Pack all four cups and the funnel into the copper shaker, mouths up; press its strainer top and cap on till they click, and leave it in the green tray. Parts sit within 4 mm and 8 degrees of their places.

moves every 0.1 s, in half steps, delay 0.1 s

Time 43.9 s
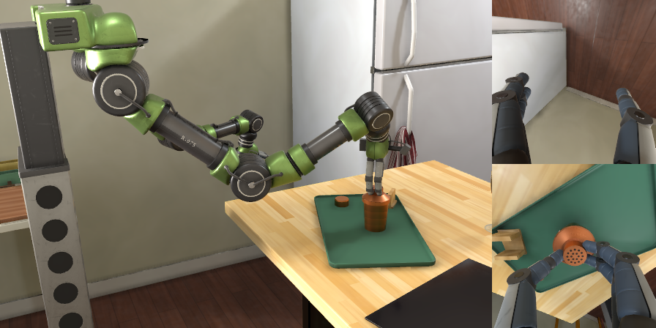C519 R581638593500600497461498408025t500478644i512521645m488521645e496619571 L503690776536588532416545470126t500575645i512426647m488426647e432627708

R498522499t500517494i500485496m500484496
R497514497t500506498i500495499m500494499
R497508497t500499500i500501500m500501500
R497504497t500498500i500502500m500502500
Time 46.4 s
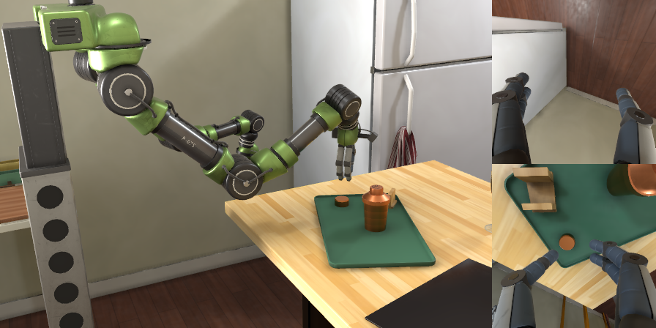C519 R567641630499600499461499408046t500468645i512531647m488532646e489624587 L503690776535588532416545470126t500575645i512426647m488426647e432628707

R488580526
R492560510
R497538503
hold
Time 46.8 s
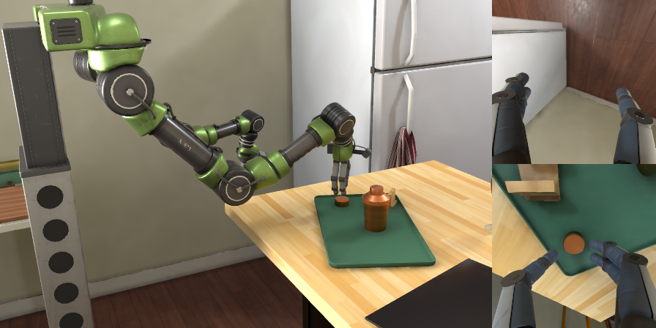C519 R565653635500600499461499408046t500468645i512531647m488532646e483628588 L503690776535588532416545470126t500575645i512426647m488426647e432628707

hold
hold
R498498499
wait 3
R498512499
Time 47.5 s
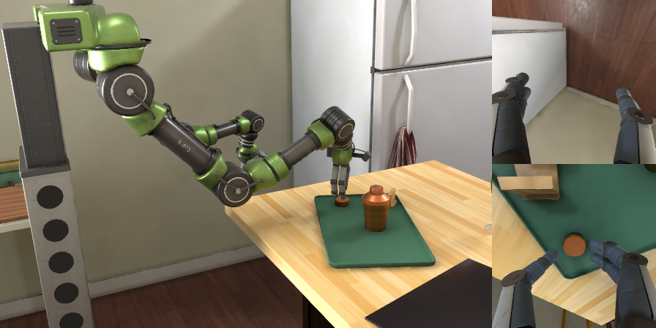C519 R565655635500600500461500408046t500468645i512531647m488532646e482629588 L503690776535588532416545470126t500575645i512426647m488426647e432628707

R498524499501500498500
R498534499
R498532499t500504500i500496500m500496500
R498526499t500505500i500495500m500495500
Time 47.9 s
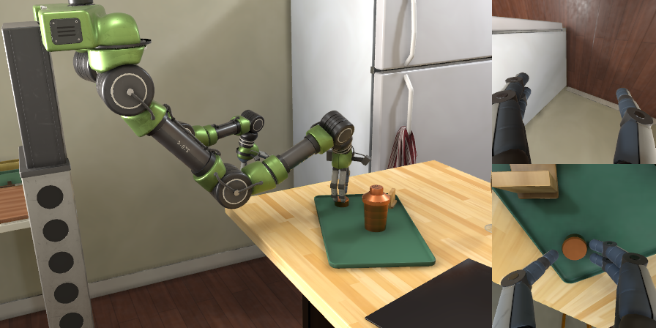C519 R564658635500600500461500408046t500468645i512531647m488532646e481630587 L503690776535588532416545470126t500575645i512426647m488426647e432628707

R498518499
Rt500505500i500495500m500495500
Rt500499500i500500501m500495500
Rt500499500i500501500m500499500
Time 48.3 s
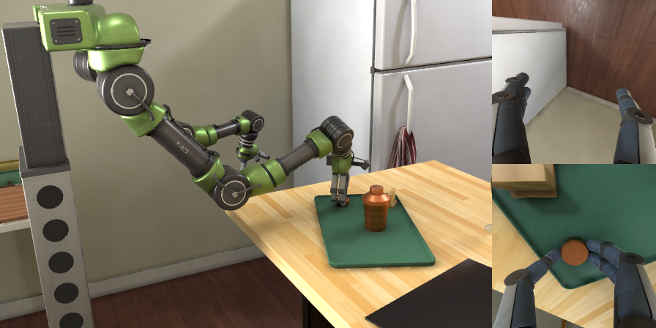C519 R564662635501600500461500408037t500472645i512527647m488527646e480631587 L503690776535588532416545470126t500575645i512426647m488426647e432628707

Rt500504499i500497499m500498499
Rt500510498i500493498m500496499
R500500498t500508499i500495499m500497500
R500490498t500507498i500494499m500495499
R500474498t500507498
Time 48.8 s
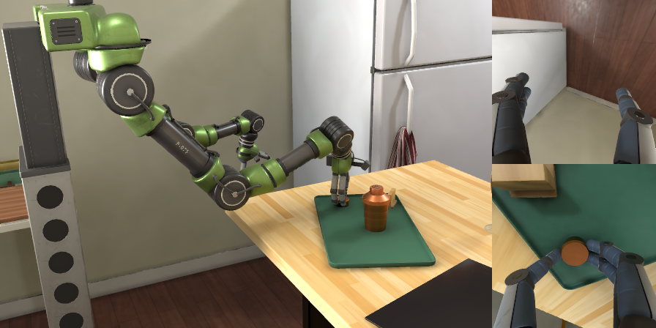C519 R564662635501600500461500408035t500474645i512527647m488526646e480631587 L503690776535588532416545470126t500575645i512426647m488426647e432628707

R500448494t500508498i500493498m500494498
R501418489i500492498
R506396476
R511384462t500508498m500493499
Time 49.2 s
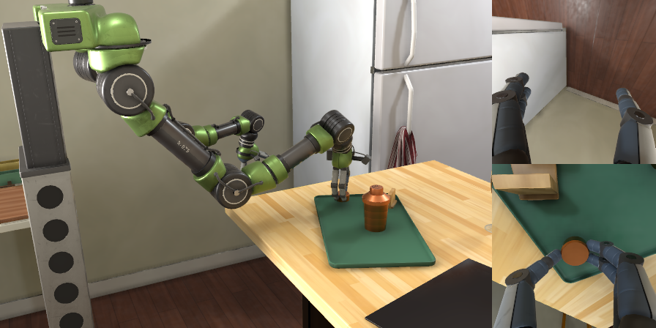C519 R565656634501600500461501408035t500474645i512527647m488526646e482630587 L503690776535588532416545470126t500575645i512426647m488426647e432628707

R520384441
R528394421t500509498
R536412404i500492498
R541430391m500493498
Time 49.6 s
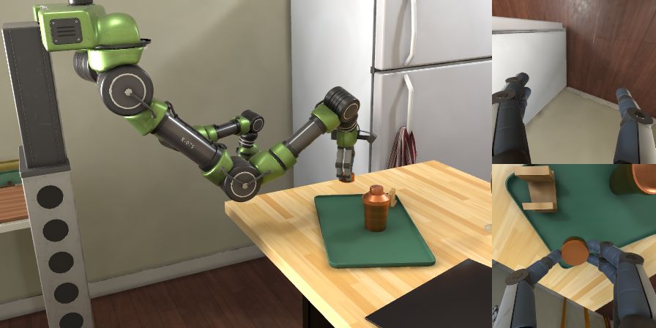C519 R568638627501600500461501408035t500474645i512527647m488526647e488624586 L503690776535588532416545470126t500575645i512426647m488426647e432628707

R545450382i500491498
R545468377
R543482382t500510497
R536494396m500492498
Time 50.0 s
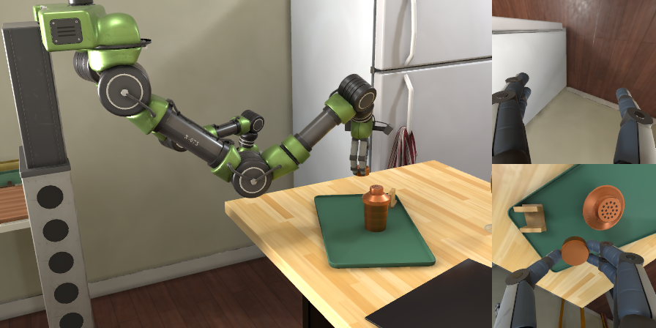C519 R575628609501600500461501408035t500474645i512526646m488525646e496619578 L503690776535588532416545470126t500575645i512426647m488426647e432628707

R528500421
R517508446
R509510471
R503508487
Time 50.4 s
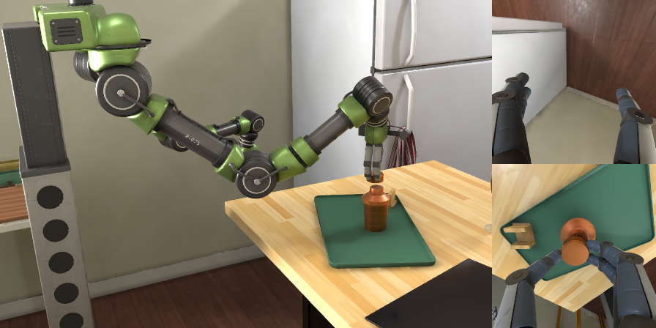C519 R580628595500600500461501408034t500474645i512526647m488525646e499616571 L503690776535588532416545470126t500575645i512426647m488426647e432628707

hold
hold
R498498499
hold
R498498499500500502500
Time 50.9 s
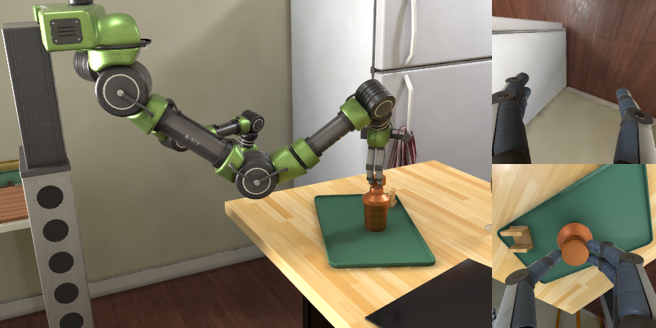C519 R581630593501600500461500408034t500474645i512526647m488525646e499617570 L503690776535588532416545470126t500575645i512426647m488426647e432628707

hold
hold
hold
R496510501
R496522501500498498500
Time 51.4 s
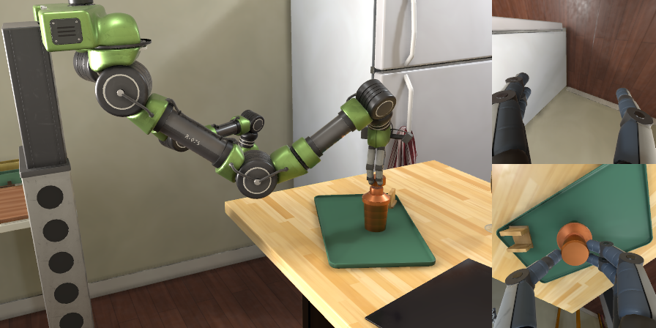C519 R581630593500600500461500408034t500474645i512526647m488525646e499616570 L503690776535588532416545470126t500575645i512426647m488426647e432628707

R496530501
R496530501
R498524500500500500500
R498516499
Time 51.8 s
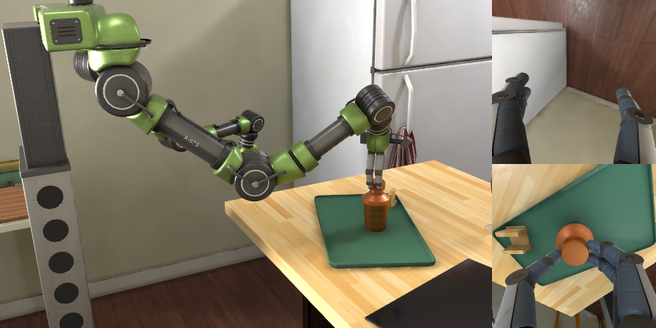C519 R581633593500600500462500407034t500474645i512526647m488525646e497618570 L503690776535588532416545470126t500575645i512426647m488426647e432628707

R498508499
hold
hold
hold
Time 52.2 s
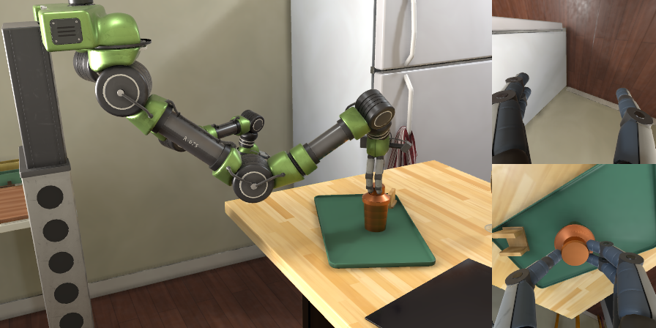C519 R581636593500600500462500408034t500474645i512526647m488525646e497619570 L503690776535588532416545470126t500575645i512426647m488426647e432628707

Rt500508498i500493499m500494499
R498500499t500503500i500498500m500498500
Rt500499500i500501500m500501500
R498494500t500498500i500502500m500502500
R498482500t500497500i500503500m500503500
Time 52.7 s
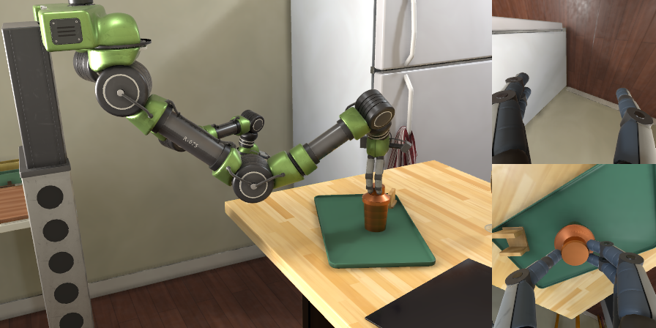C519 R581636593500600500462500408036t500473645i512527647m488526647e497619570 L503690776535588532416545470126t500575645i512426647m488426647e432628707

R501470504
R506466515
R509474529t500499500m500501500
R511488536t500499500m500501500
